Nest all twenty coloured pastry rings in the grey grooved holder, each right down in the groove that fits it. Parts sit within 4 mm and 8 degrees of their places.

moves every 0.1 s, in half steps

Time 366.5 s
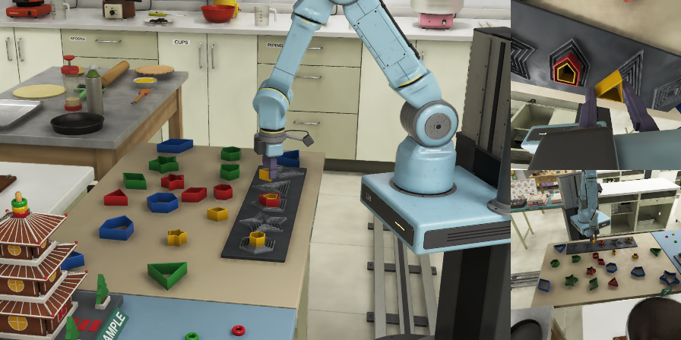C521 R511668671500600499466501594033e548544661

R535510557500498500500
R522512537
R511512523
R503508510
R500506502
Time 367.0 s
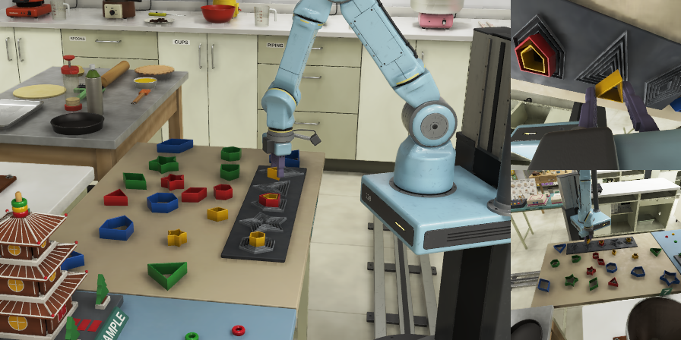C521 R515670678500600499466501594033e547544669

hold
hold
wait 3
R502510500500498500500
R502522500500496500500
R500530500
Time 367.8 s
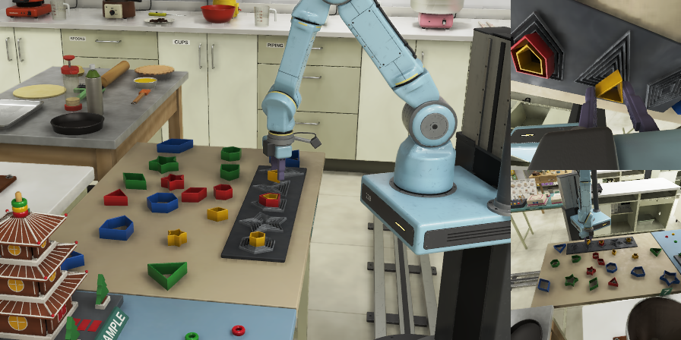C521 R516672678500600499465501594033e545546670

R500530500
R500524500
R500518500
R500510500
hold
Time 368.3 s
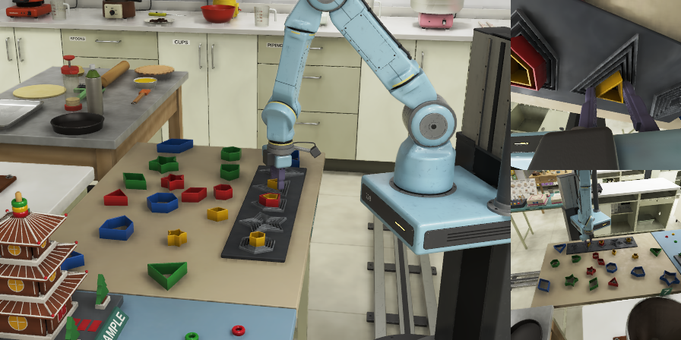C521 R516678678500600499464501593033e540550671

hold
R500500500500500500518
hold
R500498500
R500492498
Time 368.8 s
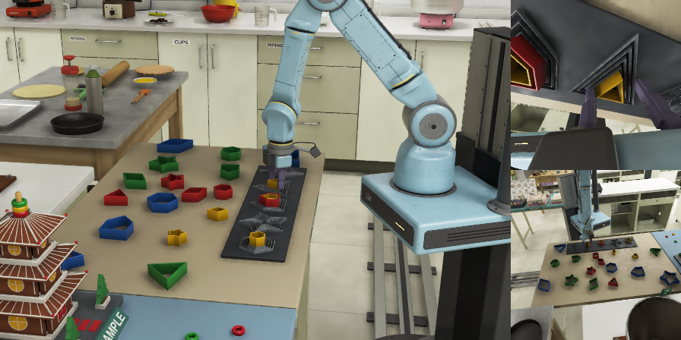C521 R516678678500600499464501593051e540550671

R502476498
R500464498
R490468500500496500500
R473478496500490500500
R450488491500480498500
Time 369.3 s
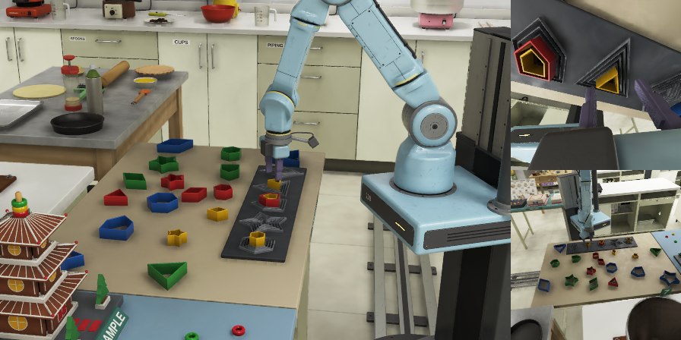C521 R513671677500600499461501592051e545546669

R429492486500472500500
R409498483500464500500
R401500485500462500500e458534488
R411506485500466500500
R433508488500474500500
